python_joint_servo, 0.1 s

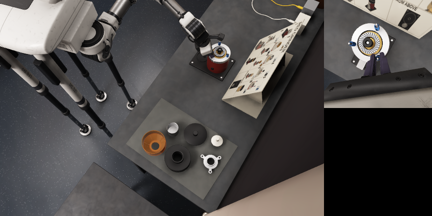R joints -85 99 90 117 -79 -74 -61, 708 228 147, 34 16 -93, 44 -90 0, 12. Torso joints 640. Base. Camera 834 -534 1324, -20 33 -92, 94 34 -8
arm.servo_j([-1.478, 1.728, 1.577, 2.037, -1.374, -1.293, -1.069])
arm.gripper.move(0.012)
torso.move(0.640)
base.move(0.000, 0.000, 0.000)

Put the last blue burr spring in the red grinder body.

arm.servo_j([-1.478, 1.722, 1.584, 2.039, -1.364, -1.289, -1.072])
arm.gripper.move(0.027)
